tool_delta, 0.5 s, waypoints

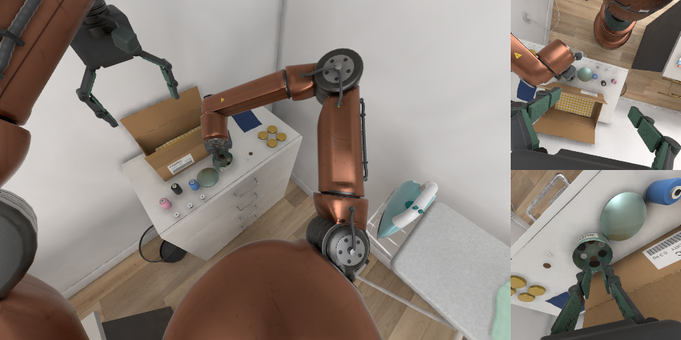R -153 640 497, -12 91 39, -95 1 -31, 23. L -260 292 357, 0 100 0, -76 0 -65, 138. Camera 1567, 0 84 54, 100 0 0

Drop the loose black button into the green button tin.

R515499531500500500511 L500499500
